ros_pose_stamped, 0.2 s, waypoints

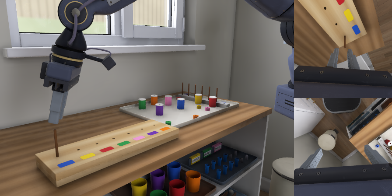R 377 -9 292, 0 0 -100, 0 100 0, 110. L -5 827 129, 0 26 -96, -100 0 0, 22. Base. Camera -527 665 289, 97 -8 -23, -8 -100 0
right_pose: {position: {x: 0.3766, y: -0.0094, z: 0.2918}, orientation: {x: 0.000, y: -1.000, z: 0.001, w: 0.001}}
right_gripper: {position: 0.1100}
left_pose: {position: {x: -0.0048, y: 0.8272, z: 0.1288}, orientation: {x: -0.702, y: 0.700, z: 0.094, w: 0.093}}
left_gripper: {position: 0.0225}
base: {forward: 0.0000, left: 0.0000, turn_left: 0.000}

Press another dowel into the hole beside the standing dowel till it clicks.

right_pose: {position: {x: 0.3767, y: -0.0095, z: 0.2917}, orientation: {x: 0.000, y: -1.000, z: 0.001, w: 0.001}}
left_pose: {position: {x: 0.0246, y: 0.7946, z: 0.1558}, orientation: {x: -0.655, y: 0.744, z: 0.088, w: 0.099}}
base: {forward: 0.0000, left: 0.0001, turn_left: 0.000}
